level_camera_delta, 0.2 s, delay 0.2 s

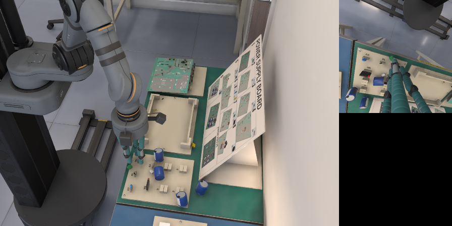R -104 938 686, 3 100 -1, -80 3 60, 25. Base. Camera 1775, 0 73 68, 100 0 0

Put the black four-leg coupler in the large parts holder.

R504470509500498501500 B500500500
